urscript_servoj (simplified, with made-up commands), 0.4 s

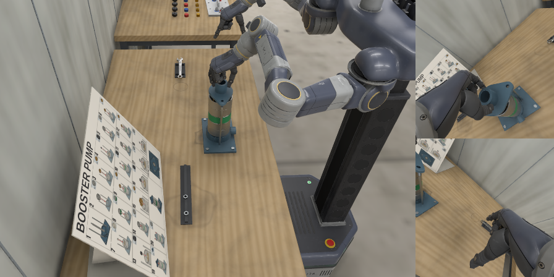R joints 88 82 -61 121 82 -85 25, 398 -320 253, 0 0 -100, 100 9 0, 72, tips 15 -12 123, 15 105 124, 6 43 74, -10 40 66, -21 39 60. L joints 20 101 -79 105 67 -90 79, 461 2 248, 0 0 -100, -99 10 0, 21, tips 16 -22 124, 17 -71 126, 7 -45 63, -10 -43 56, -22 -42 51. Torso joints 550. Base. Camera 588 984 959, -6 -71 -70, -100 7 2
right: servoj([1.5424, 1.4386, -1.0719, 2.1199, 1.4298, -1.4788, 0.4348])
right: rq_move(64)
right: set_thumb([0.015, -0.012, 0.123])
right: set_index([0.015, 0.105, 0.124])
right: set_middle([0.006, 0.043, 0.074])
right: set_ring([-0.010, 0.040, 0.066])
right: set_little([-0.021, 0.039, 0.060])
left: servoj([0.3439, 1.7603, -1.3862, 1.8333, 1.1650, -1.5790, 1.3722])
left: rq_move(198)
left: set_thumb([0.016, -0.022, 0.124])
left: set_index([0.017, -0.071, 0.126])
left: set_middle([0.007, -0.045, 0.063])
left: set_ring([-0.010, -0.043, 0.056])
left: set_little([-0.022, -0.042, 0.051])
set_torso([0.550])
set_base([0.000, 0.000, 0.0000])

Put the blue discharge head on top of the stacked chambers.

right: servoj([1.5434, 1.4378, -1.0721, 2.1209, 1.4295, -1.4786, 0.4346])
right: set_index([0.015, 0.106, 0.124])
right: set_ring([-0.010, 0.041, 0.066])
right: set_little([-0.021, 0.038, 0.060])
left: servoj([0.3413, 1.7506, -1.3953, 1.8396, 1.1530, -1.5762, 1.3812])
left: rq_move(238)
left: set_thumb([0.018, -0.056, 0.112])
left: set_index([0.020, -0.037, 0.112])
left: set_ring([-0.010, -0.044, 0.055])
set_base([0.000, 0.000, -0.0003])
